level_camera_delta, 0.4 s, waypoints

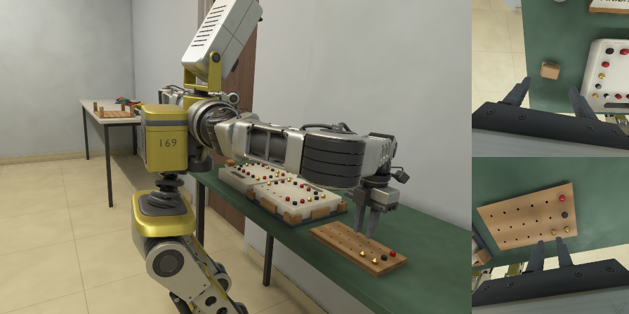R 330 355 675, -1 100 1, 52 1 -85, 23. L -5 320 1403, 0 100 0, 35 0 -94, 76. Base. Camera 429, 1 27 96, 100 -5 0

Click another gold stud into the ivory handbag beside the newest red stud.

R505545492499500500500 L500500500 B500500500
